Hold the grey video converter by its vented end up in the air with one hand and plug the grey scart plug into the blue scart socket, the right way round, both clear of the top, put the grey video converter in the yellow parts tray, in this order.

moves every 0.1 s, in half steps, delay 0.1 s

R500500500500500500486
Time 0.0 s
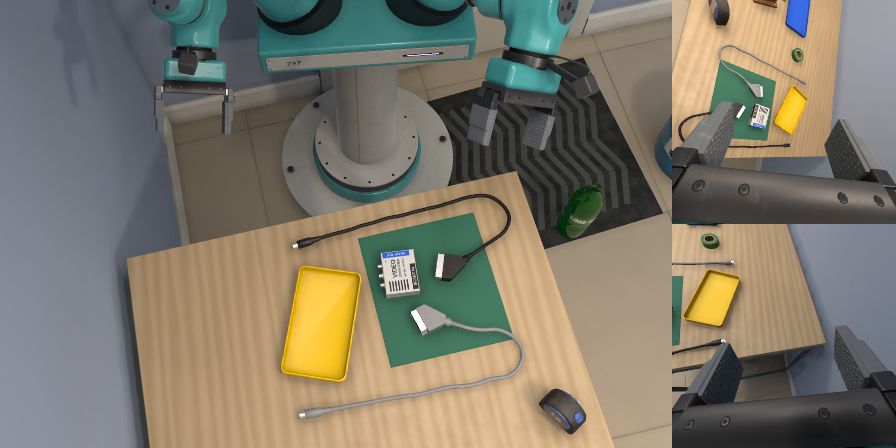C567 R432772404494553415405472490094 L550748382478562425416449482094

R513508493501500498500
R536522480504500498500
R556534467506500495500
R572544460508502493500
R577548456508502493500
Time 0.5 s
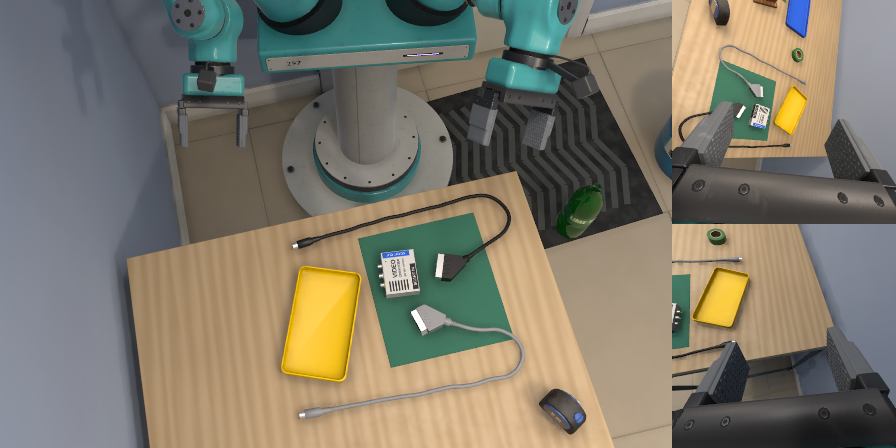C567 R442778399495556417404475489080 L550748382478562425416449482094

R580548456508502493500
R580546456509500492500
R580548456509500492500
R580548456509502492500
R579548457508502493500
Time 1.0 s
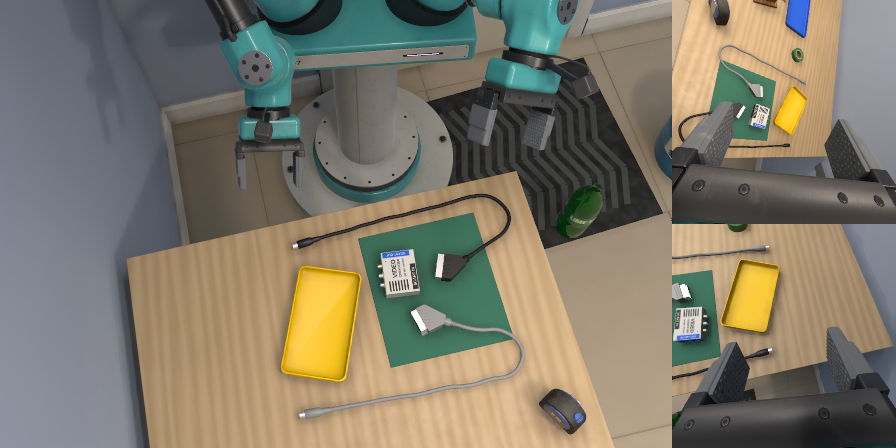C567 R466793386498564423402483489080 L550748382478562425416449482094

R577548456508500493500
R580548456508500493500
R580548456509502492500
R580548456509500492500
R580548456509500492500
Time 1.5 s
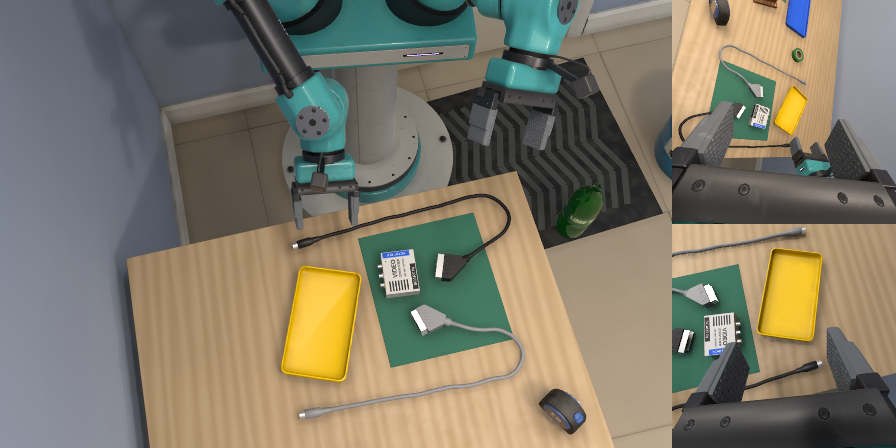C567 R486805375501570428401490489080 L550748382478562425416449482094

R580548456509500492500
R580546456506502492500
R579546457506502492500
R571544461508500493500
R560538465506500495500
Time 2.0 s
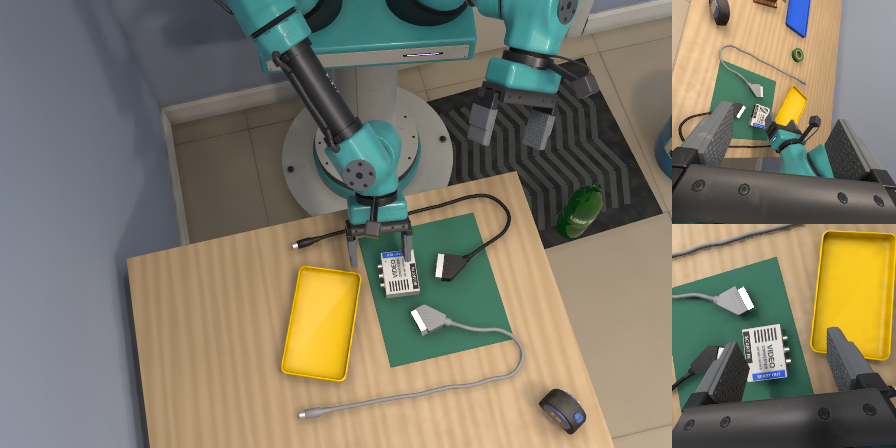C567 R510819363505576435401498490080 L550748382478562425416449482094

R537522478504500495500
R515508491
hold
hold
R500502497
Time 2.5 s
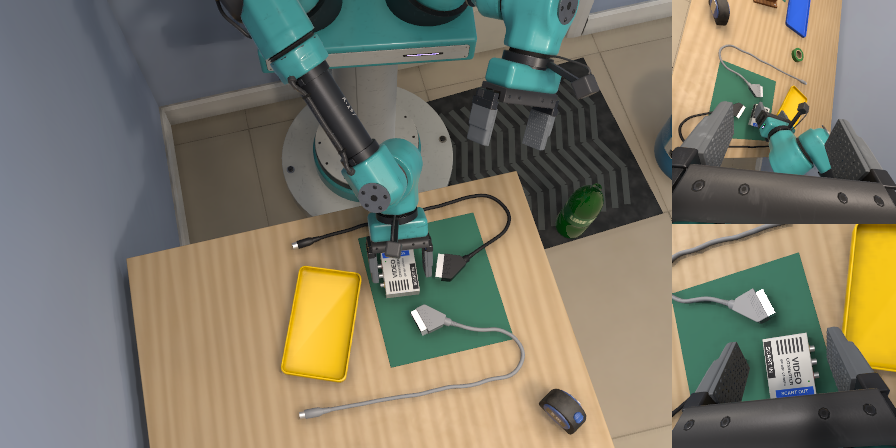C567 R515822360507577436401500490080 L550748382478562425416449482094

R502516484
R505532471
R506544469
R506546476
R503536487
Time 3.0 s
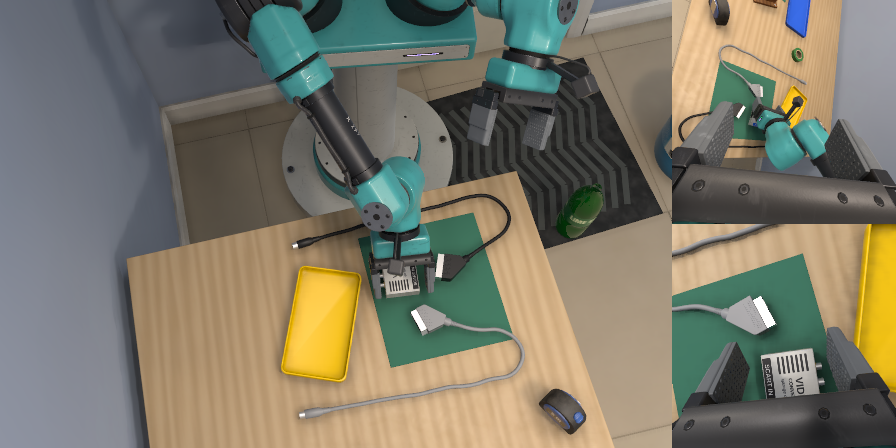C567 R517831354507577436401500490080 L550748382478562425416449482094

R501526496
R500518500
R500514500500498500500
R500508500
hold
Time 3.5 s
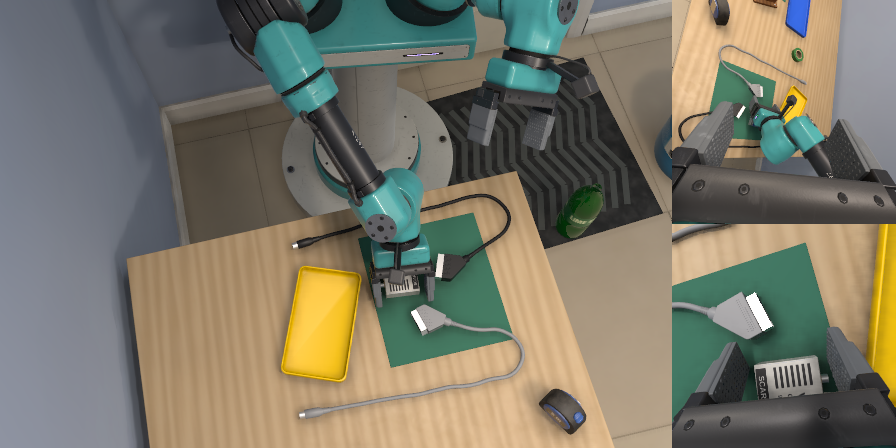C567 R517836353507577436401500489080 L550748382478562425416449482094

hold
R500500500500500500460
R500500500500500500460
R500500500500500500460
R500498500499500502460
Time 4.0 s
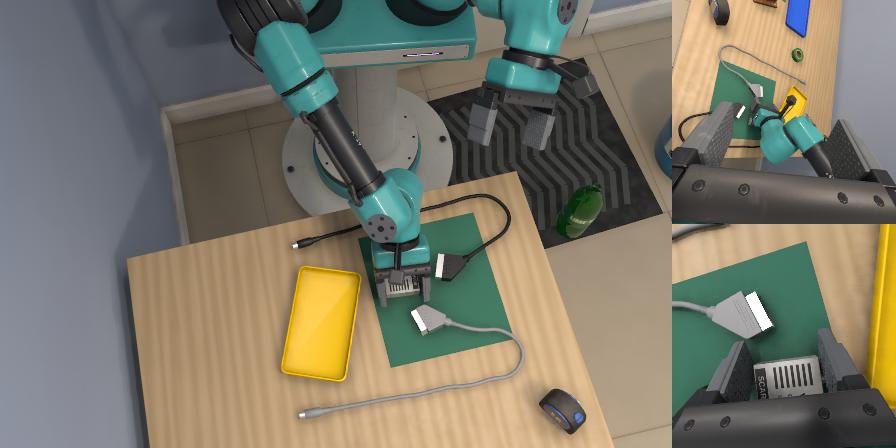C567 R517836353507577436401500489060 L550748382478562425416449482094

R500500500500500500490
R500500500500500500490
R500500500500500500490
hold
hold
hold
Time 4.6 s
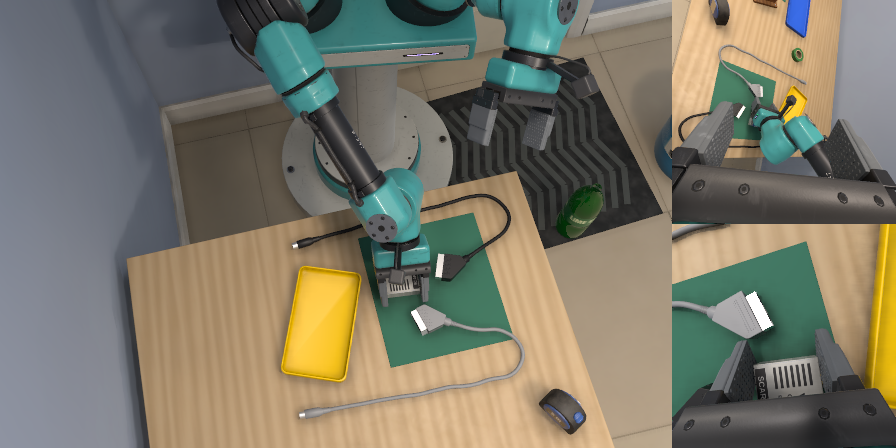C567 R517836353507577436401500489060 L550748382478562425416449482094

hold
R496474495500502497500 L498510496498504496472
R495450491499506494500 L496522489496508492500
R491444485498514486500 L491534483494512488500
R489446481497518475500 L490546477494516485500
R486448476496520472500 L488554473493522482500
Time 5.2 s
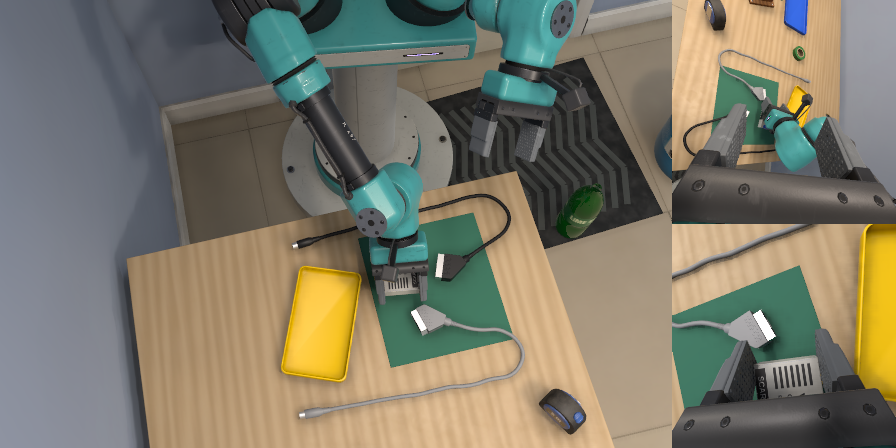C567 R516826351509575435400508496060 L548753379477562425411455490066

R485450473496522472500 L486558472492526481500
R483450469498522470500 L485562471491526483500
R480452470496520472500 L483562469492528484500
R480456467496520472500 L485562468494528485500
R479456466496522472500 L485562468494528488500
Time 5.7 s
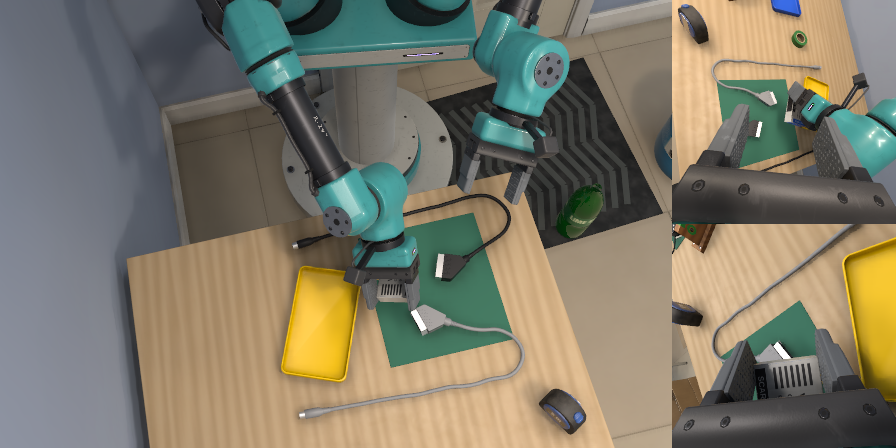C567 R511812343515570430407535515060 L544770371469561427406470515066

R480458464496522472500 L485560471495530491500
R478456463496522472500 L485560471495532491500
R477460462496520472500 L484562472497532490500
R475460463498520473500 L485560473497532490500
R477460462496522472500 L485560473496532492500
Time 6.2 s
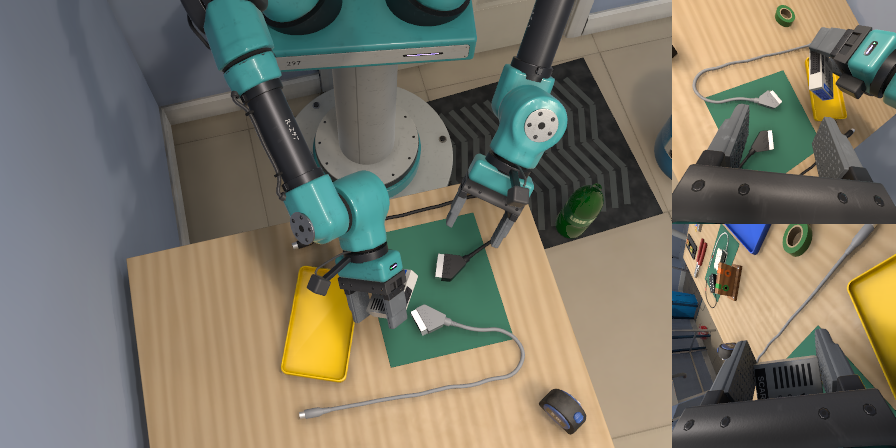C567 R505800332518564425427560533060 L540788362454563437413482546066

R477460462496522472500 L485558473495532494500
R477462462496520472500 L485558473496532495500
R475462460496520472500 L485558473498532493500
R475464460496522472500 L485556473496530492500
R475462460496522472500 L487556475496530492500
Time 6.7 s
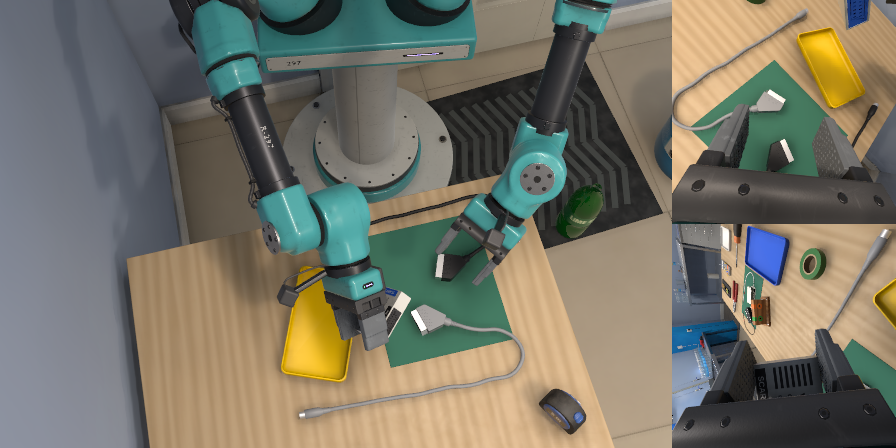C567 R499790322519558420451576543060 L536803355443564449428489568066

R478462460496520472500 L486554476497530490500
R476462459496520472500 L487554475497532490500
R478462463497520475500 L490550477497528490500
R482466468497518478500 L492544481497524490500
R489474481498512486500 L491532485498520493500
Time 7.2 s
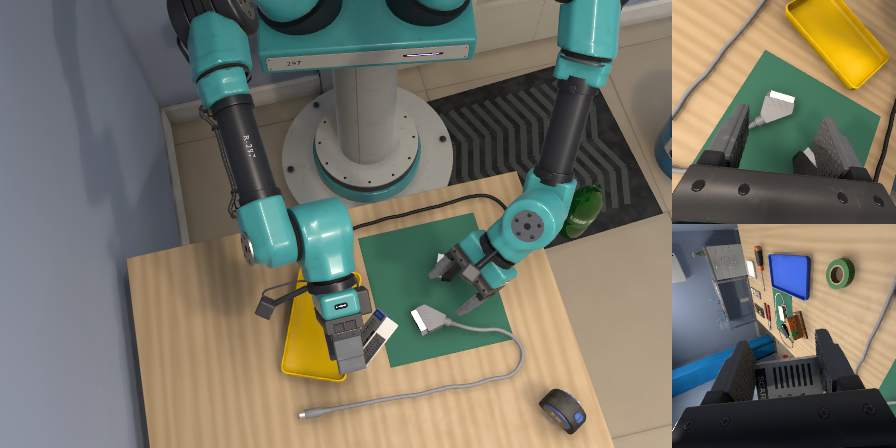C567 R492779310517551416483586548060 L532818348437569466450498587066

R498482493498506493500 L495524491498514496500
L498512496
R500498500 L500504497498502499500
hold
R500500500
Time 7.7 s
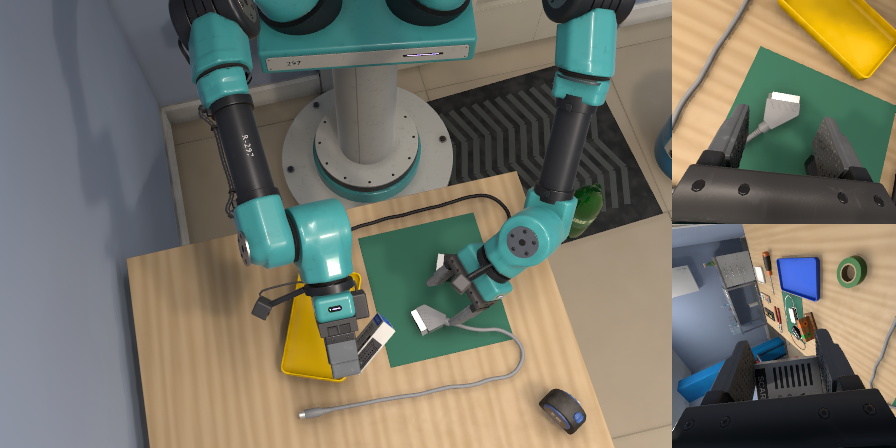C567 R492777309516550415487587548060 L532822347436571469457500590066

L497502500
L485514493
L470528487
L467542487
L475544490
L485538493
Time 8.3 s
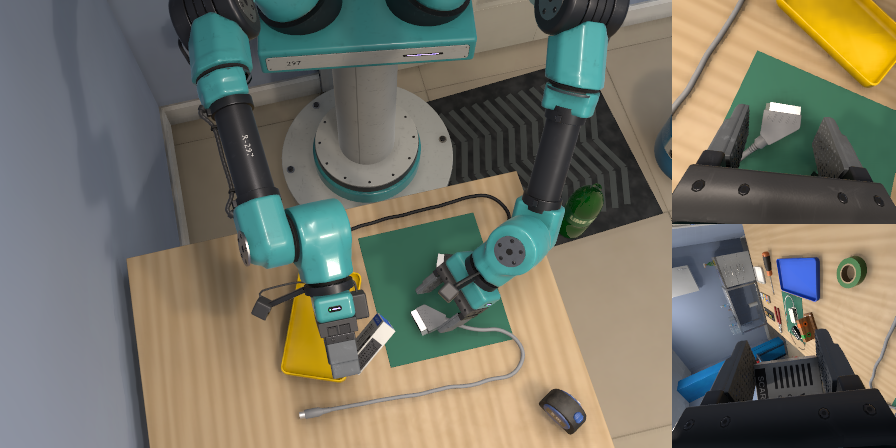C567 R492777309516550415487587548060 L527828345436571469456500590066

L494526498
L500518500
L500512500
L500508500
hold
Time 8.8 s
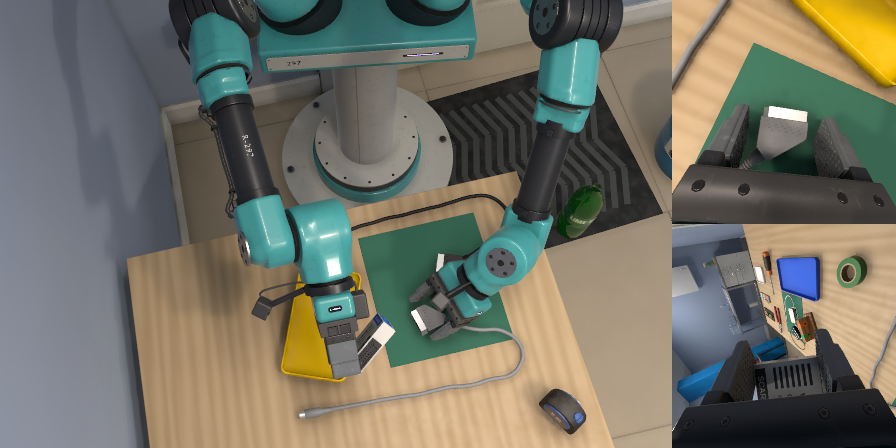C567 R492777309516550415487587548060 L525835344436571469456500590066

hold
L500500500501500498460
L500500500501500498460
L500498500500500500460
L500498500500500500460
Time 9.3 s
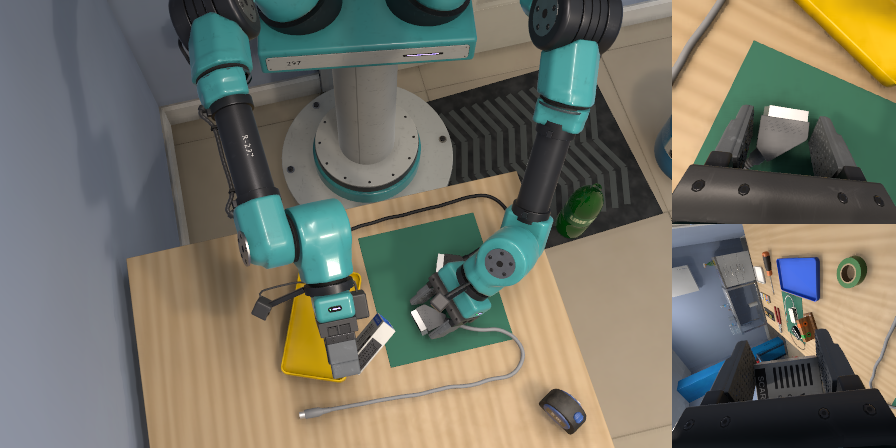C567 R492777309516550415487587548060 L525835344437571469456500590049

L500500500500500500460
L500500500500500500490
L500500500500500500490
L500500500500500500490
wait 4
L500476500503500502500
L500454500508500506500
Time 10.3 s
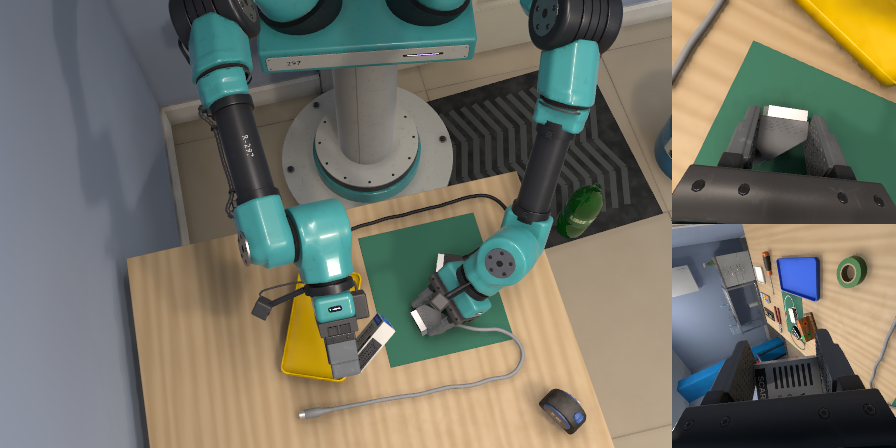C567 R492777309516550415487587548060 L525835344437571469456500590046

L498450499519496512500
L497456500528492516500
L497460500531490519500
L496460499531490519500
L496462499531490519500
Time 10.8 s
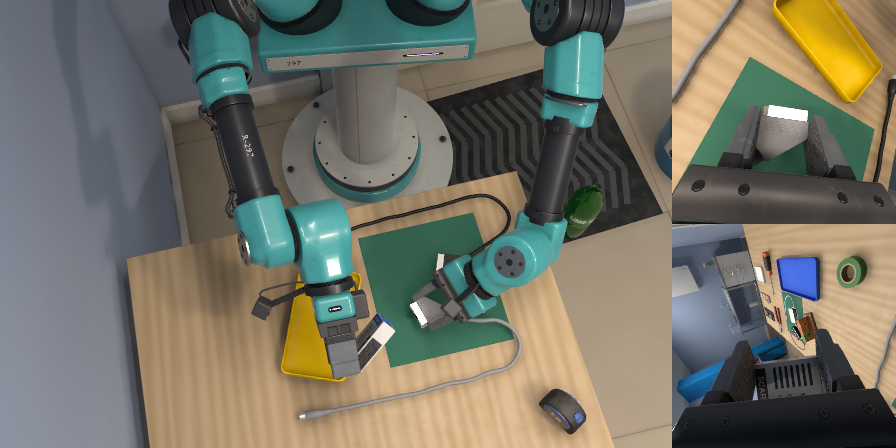C567 R492777309516550415487587548060 L524823344429568479453477585046

L496460499531490519500
L497460498531490519500
L495460496531492519500
L495462496531492519500
L494460495532490517500
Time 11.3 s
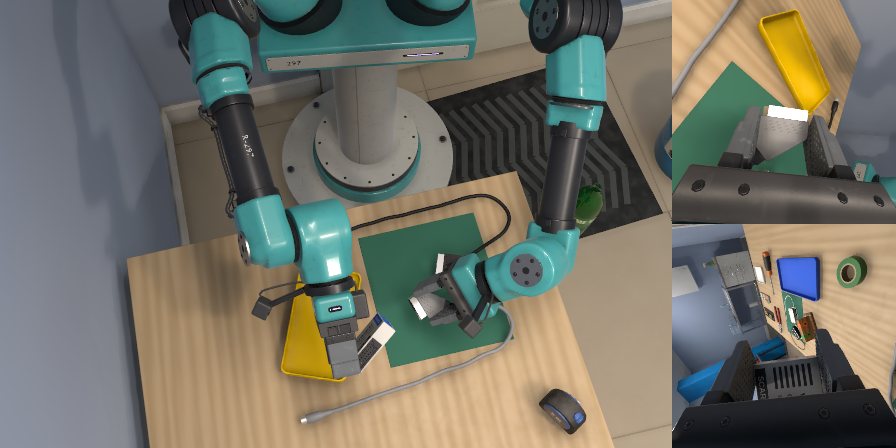C567 R492777309516550415487587548060 L523811343418557492453443567046

L494458495532490517500
L494460495531490519500
L494460495531490519500
L495460494531490519500
L495460494531490519500
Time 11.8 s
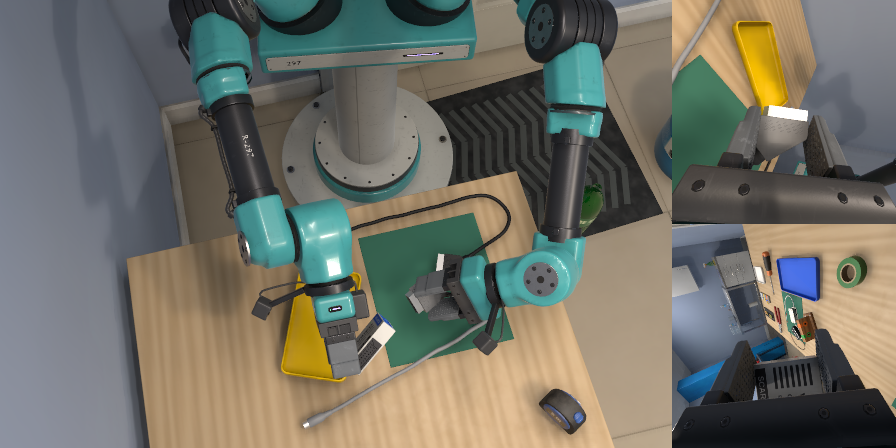C567 R492777309516550415487587548060 L521800342410543499460418542046

L493460492531490519500
L492460491531490519500
L492460491531490519500
L493460492531490519500
L493462489529490518500
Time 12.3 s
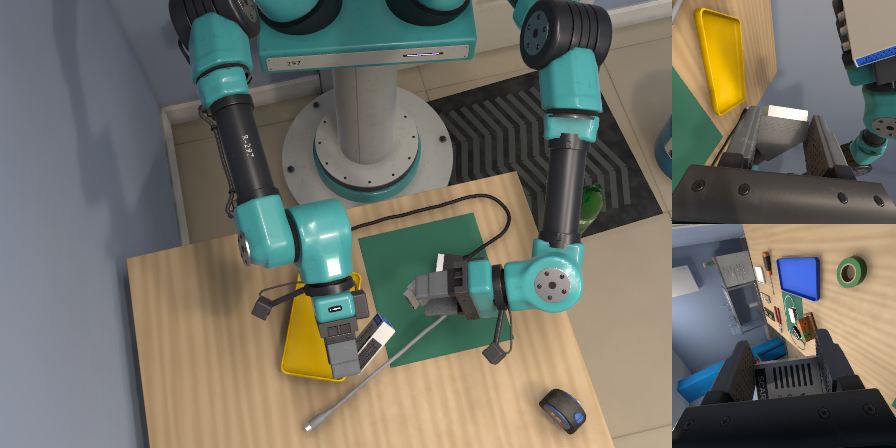C567 R492777309516550415487587548060 L520789340404527501473405514046

L494462488529490518500
L491460488531490519500
L490460487531490519500
L488462486532490517500
L489464484532490517500
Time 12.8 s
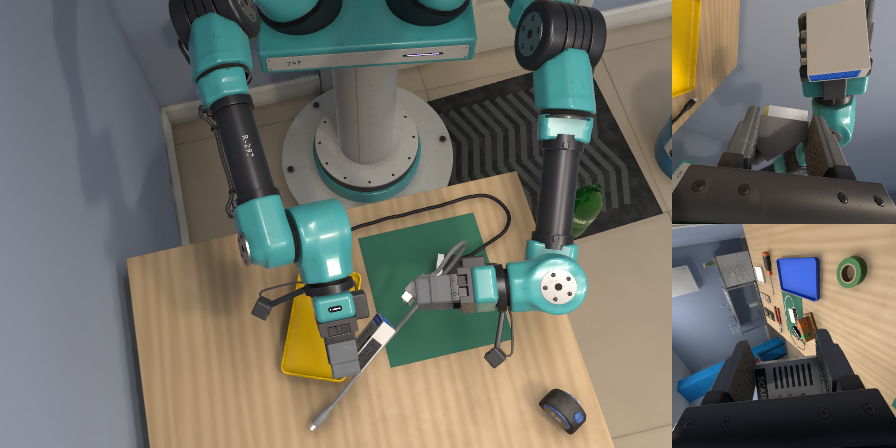C567 R492777309516550415487587548060 L517777337400509496492402481046

L489464481532490520500
L484468478531490519500
L483474477528490516500
L483486479520494513500
L488496486511496506500
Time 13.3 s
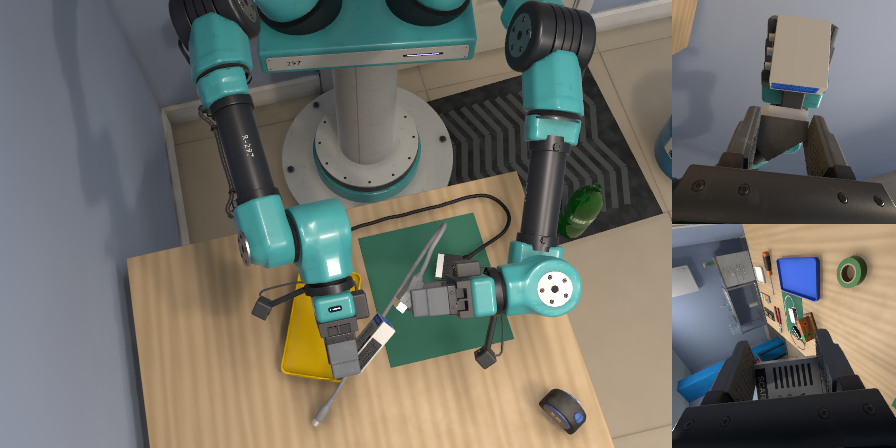C567 R492777309516550415487587548060 L513769331401494488511412455046

L493500492503498502500
hold
hold
hold
hold
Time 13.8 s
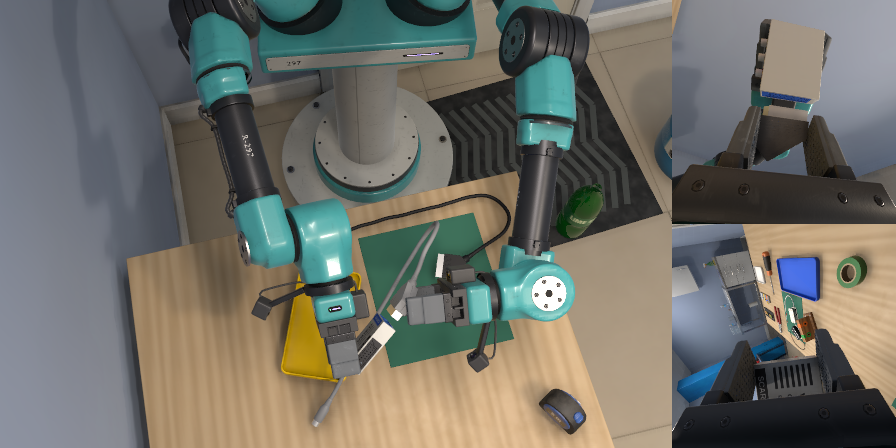C567 R492777309516550415487587548060 L512769329401492487513413452046

hold
L497502498502502501500
L494504495502502504500
L491506493500502503500
L492504494
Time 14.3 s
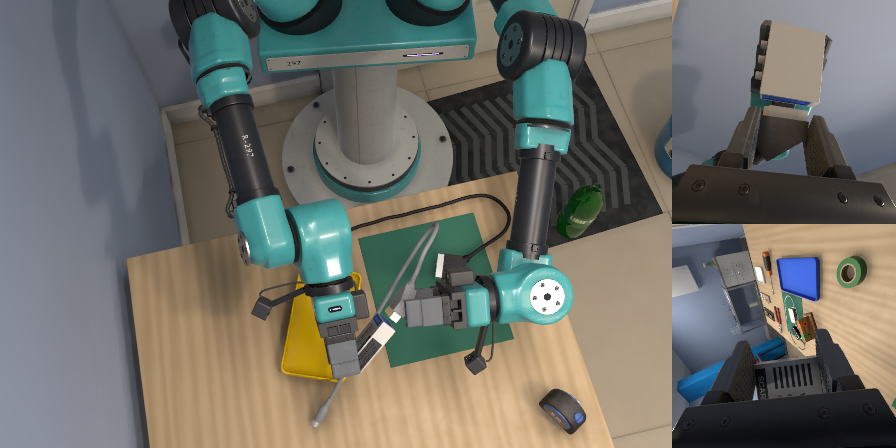C567 R492777309516550415487587548060 L511770329401491488514414452046

L492502494
L492502494
L492504491502500501500
L490504490
L487506487
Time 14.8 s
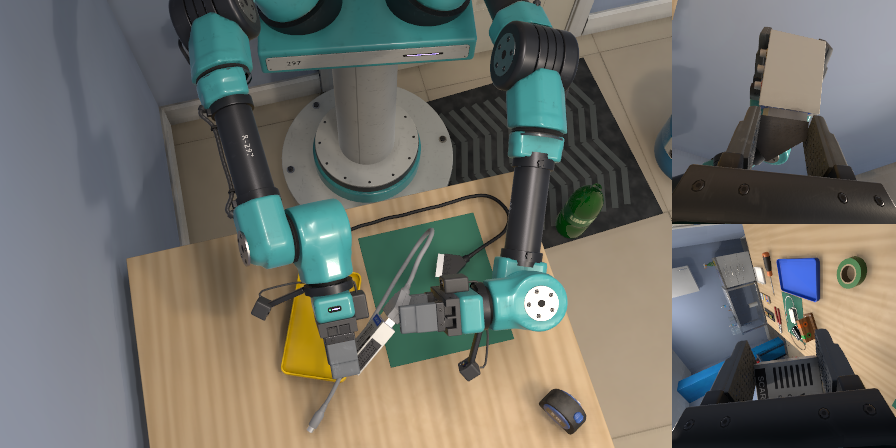C567 R492777309515550415487587548060 L509770327401490488514414451046

L485506486
R505498504501498498500 L485506486
L484506485
L481508485
L480508487
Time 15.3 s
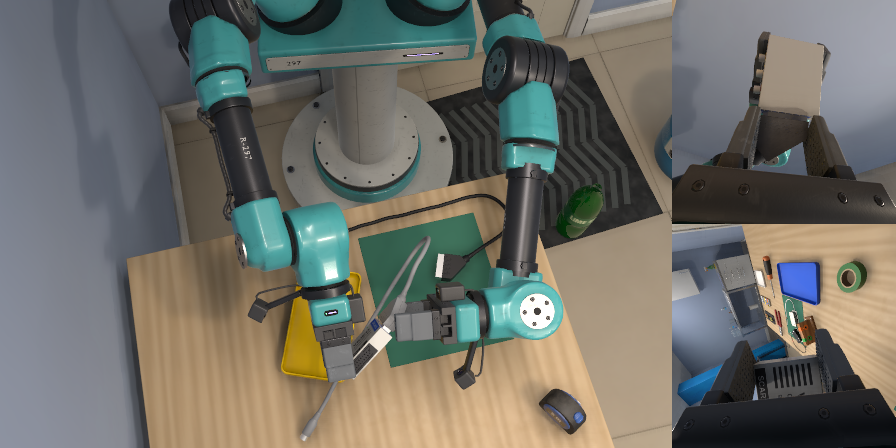C567 R490777308514550415488587549060 L508771324401490489514414451046

hold
L483506492
hold
hold
L482506491
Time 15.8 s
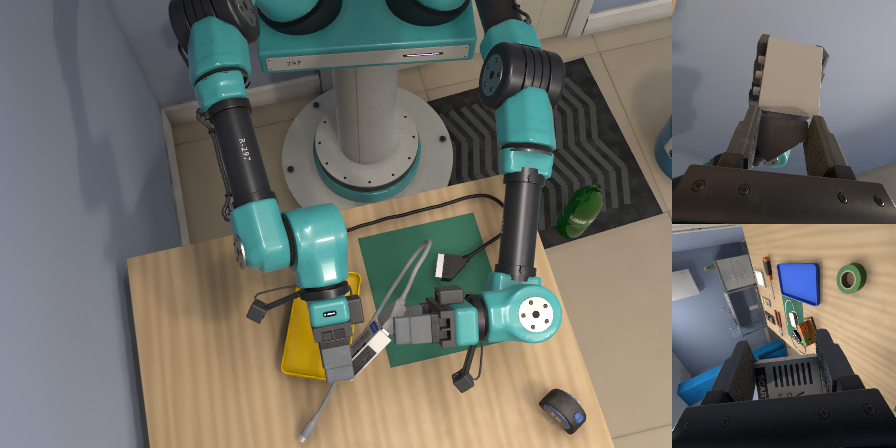C567 R490777308514550415488587549060 L507771324401490490514414451045

L479506488
hold
hold
L484504495
hold
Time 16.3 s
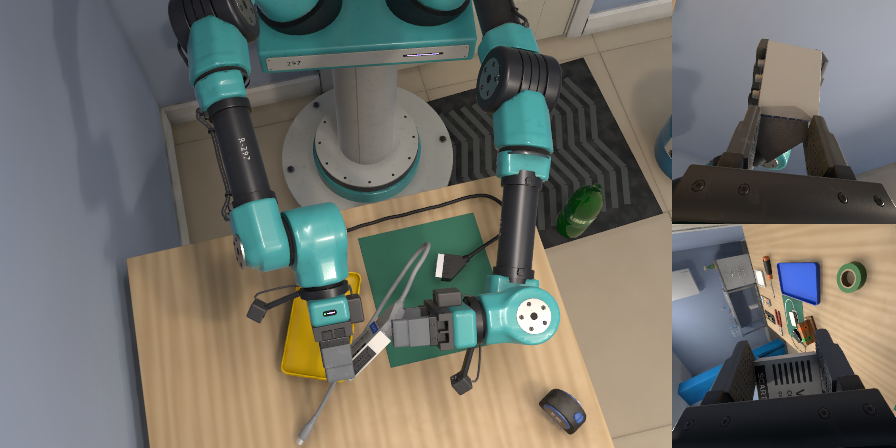C567 R490777308515550415488587549060 L507772323401490489514414451045

hold
hold
L490500503
L497498508
R514496508 L499496512
L500498510
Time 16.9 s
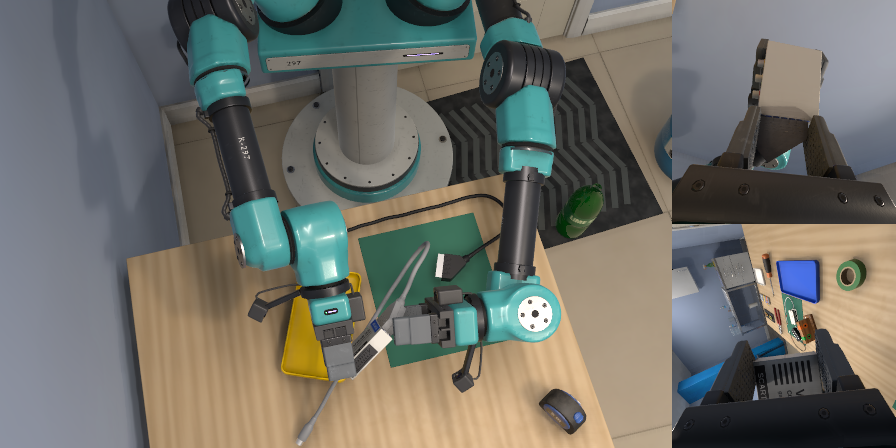C567 R491777309516550415487587548060 L508771324401490488515414451045

L498496509
hold
hold
hold
hold
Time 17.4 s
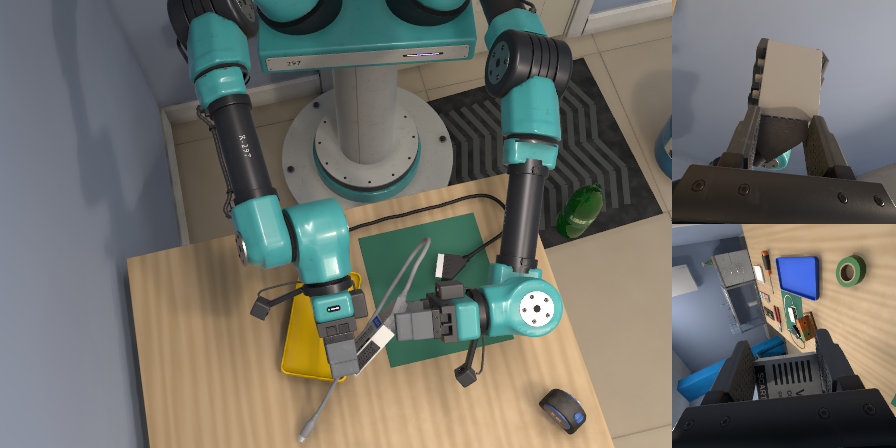C567 R492777310517550415487587548060 L508771325401490487515414452045

L501498506
L503496510
hold
L501498506
hold
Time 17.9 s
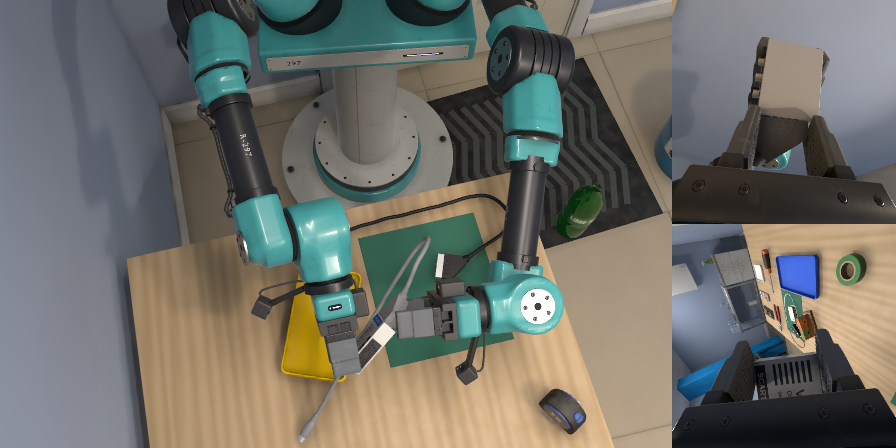C567 R492777310517550415487587548060 L508771325401490487515414451045

hold
L500500500500500500500
hold
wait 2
L500500500500500500500
hold
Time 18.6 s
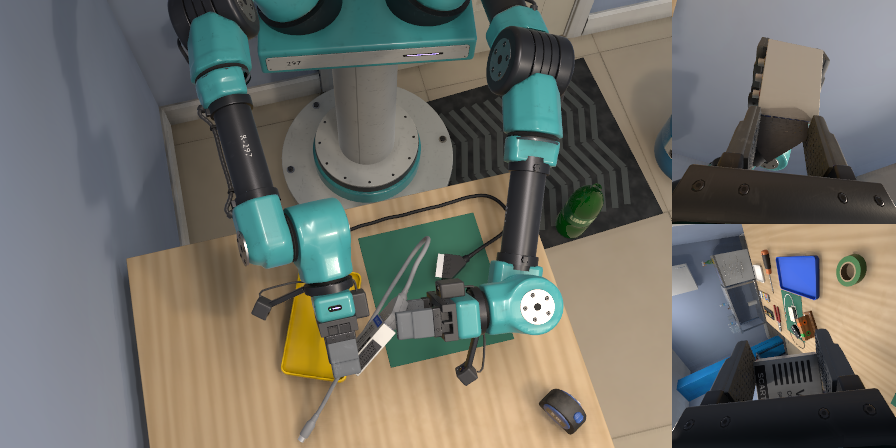C567 R492777310517550415487587548060 L508771325401490486515414451045

hold
hold
hold
L500500500
hold
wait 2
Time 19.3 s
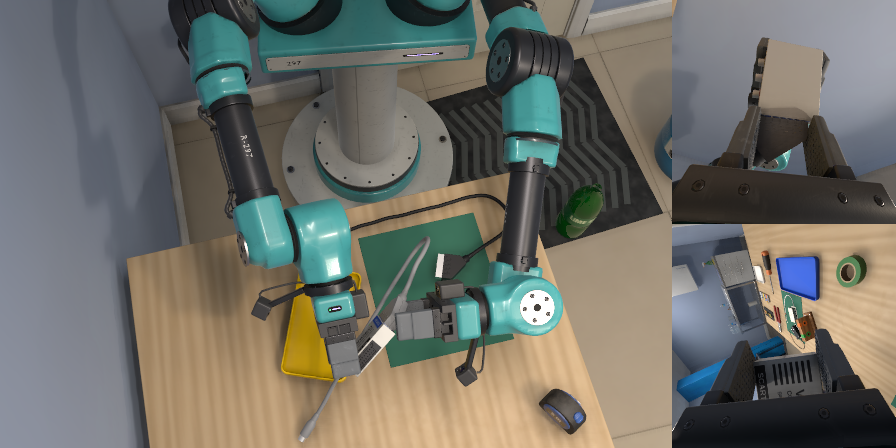C567 R492777309516550415487587548060 L508771325401490486515414451045

L500500500500500500520
hold
hold
hold
hold
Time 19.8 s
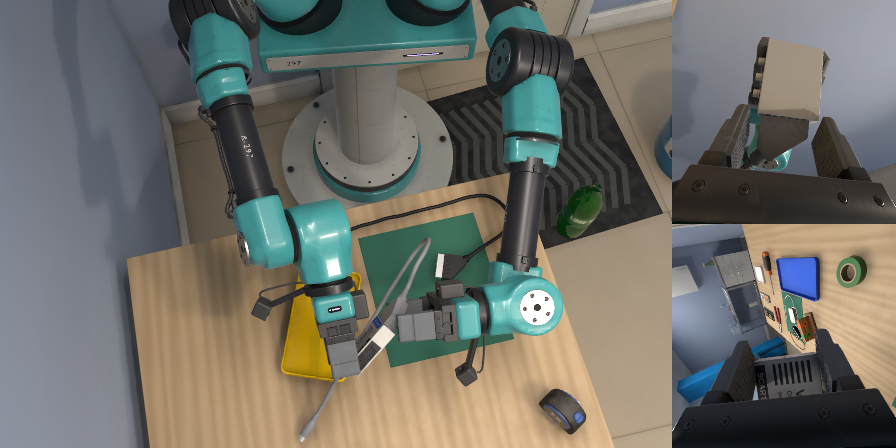C567 R492777309516550415487587548060 L508771325401490486515414451065

L510502500500502500500
L526504500500504500500
L548500504495504496500
L565490515489502491500
R486502505504496505500 L567474531487502487500
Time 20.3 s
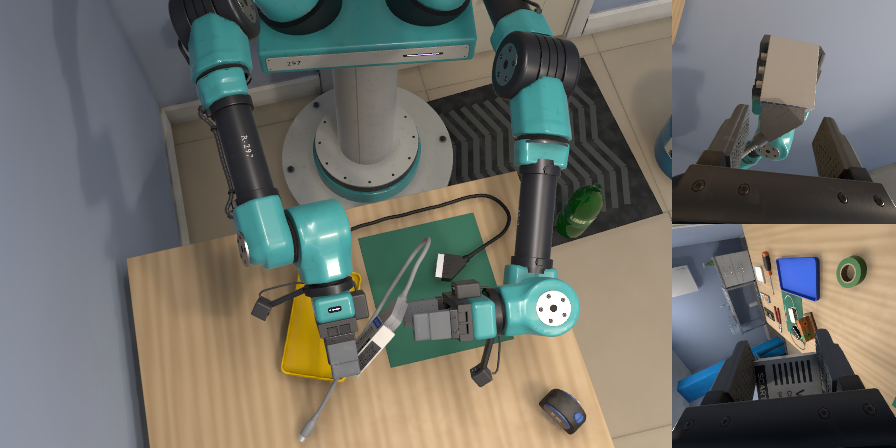C567 R492777309516550415487587548060 L518771326401493489511412455065

R466506511506492515500 L556460546483504482500
R449508514508490522500 L544450554482506481500
R437510512512486527500 L540448559482506481500
R428514508514486528500 L537448559482504481500
R428516508514486528500 L535446560480504480500
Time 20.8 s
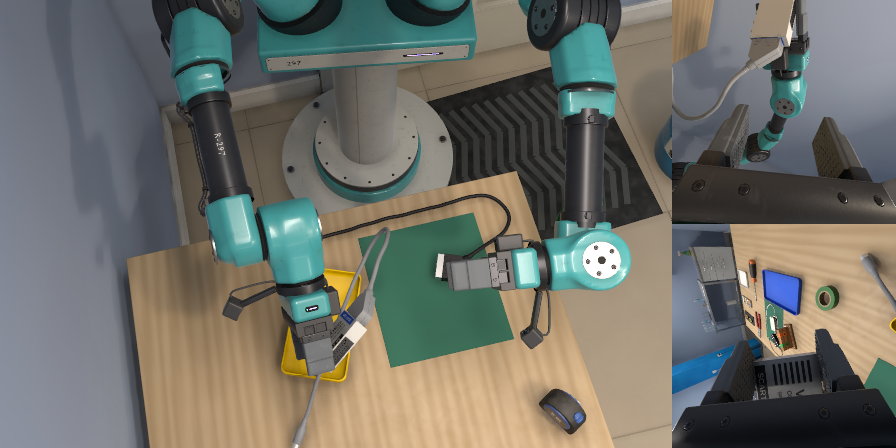C567 R480779312513558420467579552060 L529759340401507492496405468065

R432528506512484530500 L535446560480506480500
R439540506512484530500 L535446560482506481500
R457554510512486530500 L527458546487504485500
R475564513512486530500 L519468535489504489500
R492572514512486530500 L511484519
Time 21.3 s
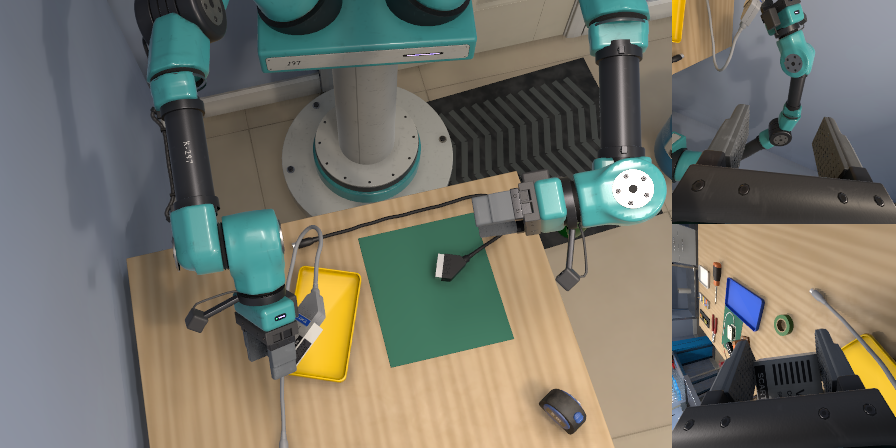C567 R464790313506569428439559552060 L537746354403522494479404484065

R505570516512486530500
R516566515512486530500
R522566517514486531500 L500500500498500499500
R527564518514486531500
R529564518512484530500 L500500500
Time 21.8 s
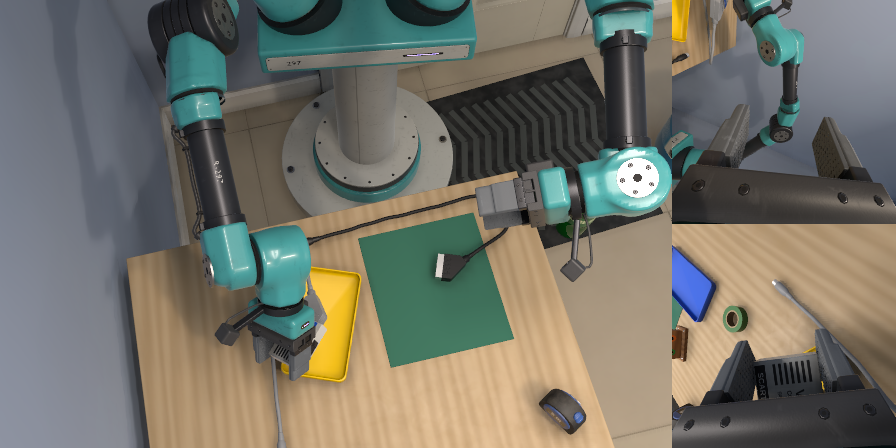C567 R468811318492577437416530546060 L538745356403524494477404486065

R531560516512486530500
R534558519512486530500
R535554517512488527500
R527544514510490520500
R518528509506494512500
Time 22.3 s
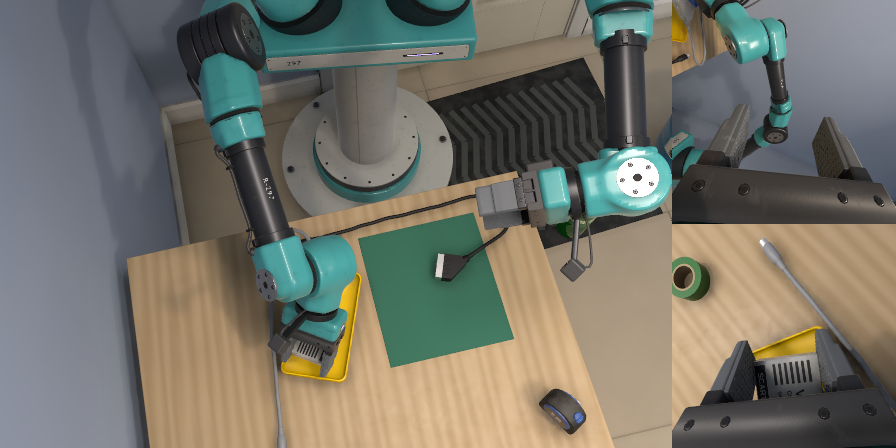C567 R477826323480580443407503536060 L538745356403524494477404486065

R506510505
hold
hold
hold
hold
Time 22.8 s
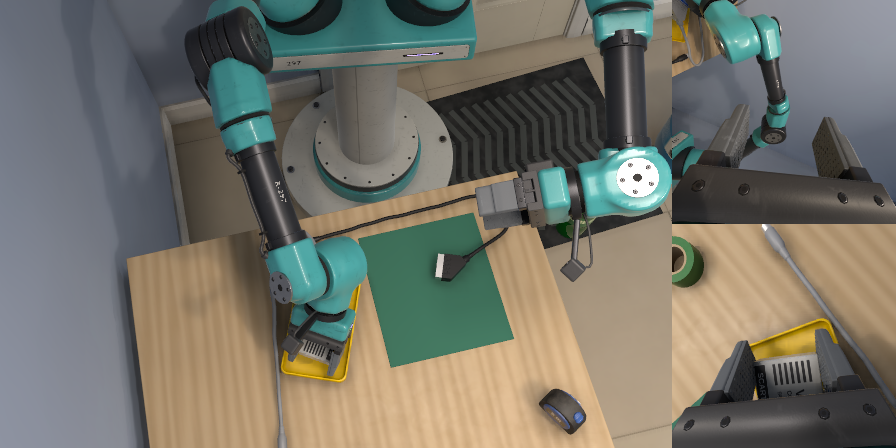C567 R477828323479580443407501536060 L538745356403524494477404486065

R497514500499500502500
R496530499
R497534500499500502500
R499528502
R500520503
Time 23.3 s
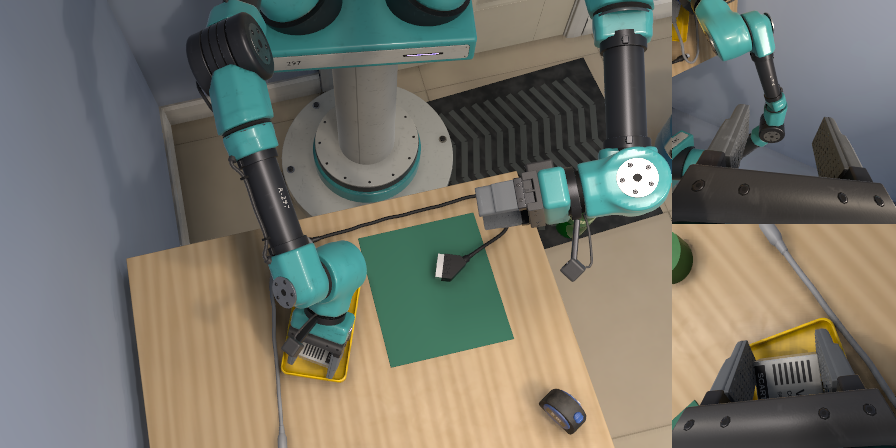C567 R477833323478579442407500536060 L538745356403524494477404486065

R500514500
R500506500
hold
hold
hold
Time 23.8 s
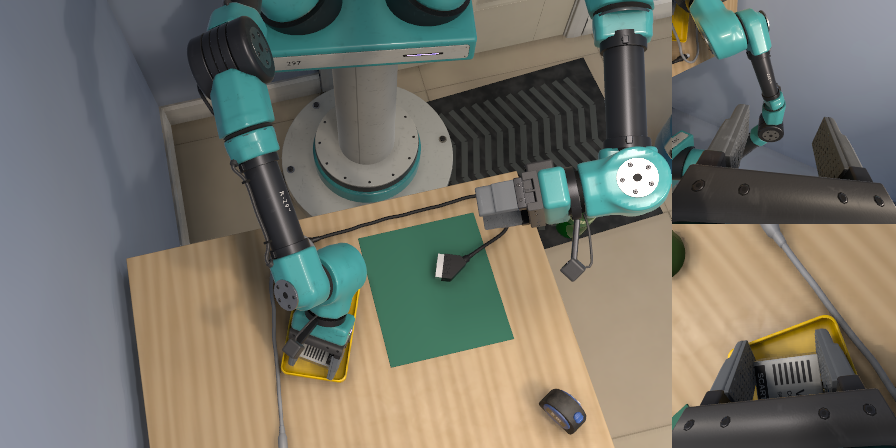C567 R477836324478579442407501536060 L538745356403524494477404486065

R500502500500500500510
hold
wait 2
R500502500
hold
R500496500
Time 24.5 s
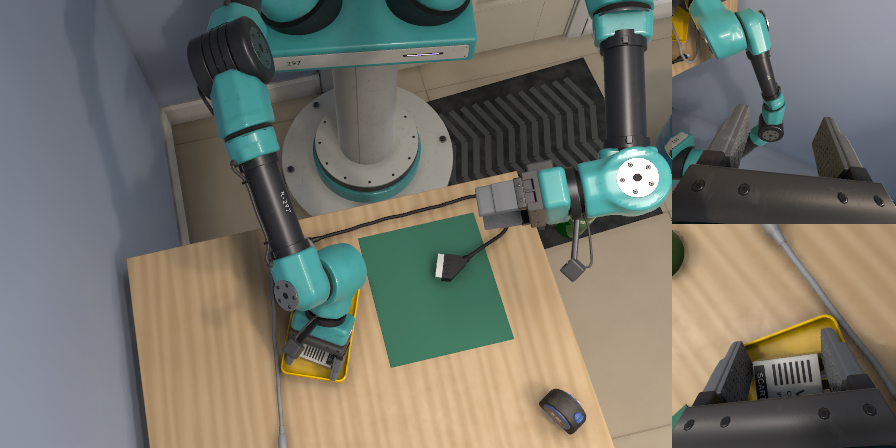C567 R477836324478579442407501536070 L538745356403524494477404486065

R500476500
R500454503
R504436508
R508428516
R510422523
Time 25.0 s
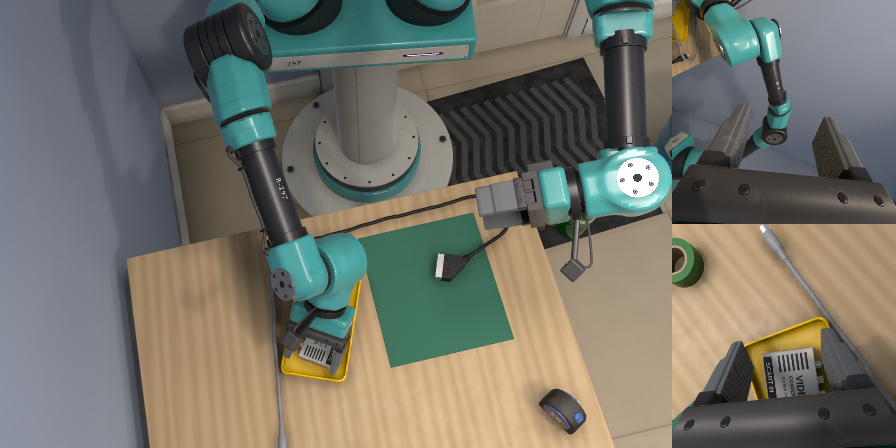C567 R477825325478579442407500536070 L538745356403524494477404486065

R512426527
R510436526
R508452522
R505474514
hold
